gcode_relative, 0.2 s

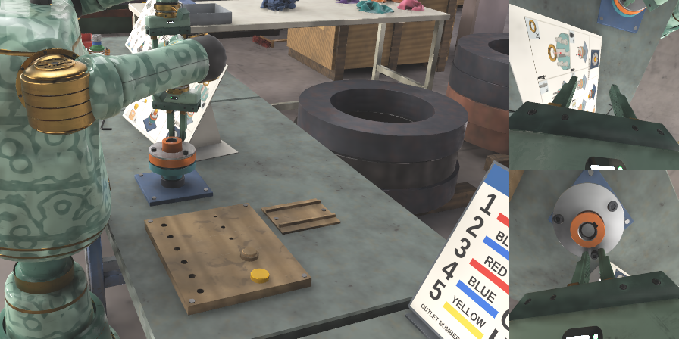R 354 184 105, 0 -1 -100, -87 49 0, 17. L 387 374 242, 1 -9 -100, -100 -2 0, 59. Base. Camera -7 -1174 683, 35 83 -43, 93 -37 4

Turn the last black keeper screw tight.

T1 G91 G1 X0.4 Y0.4 Z-0.2 A0.0 B0.0 C23.5 S16.6
